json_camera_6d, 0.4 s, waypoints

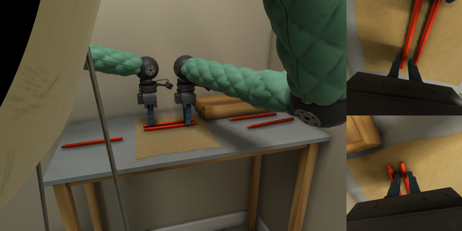R 55 18 946, 5 93 37, 19 36 -92, 22. L -88 21 954, 5 93 37, 18 36 -92, 22. Base. Camera 400, -5 -93 -37
{"right": {"position": [0.055, 0.018, 0.946], "rotation": [0.981, -0.114, 0.156, 0.187, 0.357, -0.915], "gripper": 0.022}, "left": {"position": [-0.088, 0.021, 0.954], "rotation": [0.983, -0.107, 0.147, 0.176, 0.358, -0.917], "gripper": 0.022}, "base": [0.000, 0.000, 0.000]}

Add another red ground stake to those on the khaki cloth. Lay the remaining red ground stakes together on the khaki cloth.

{"right": {"position": [0.146, -0.017, 0.927], "rotation": [0.974, -0.126, 0.190, 0.223, 0.353, -0.909], "gripper": 0.022}, "left": {"position": [-0.172, 0.010, 0.894], "rotation": [0.980, -0.118, 0.162, 0.194, 0.359, -0.913], "gripper": 0.022}, "base": [0.000, 0.000, 0.000]}
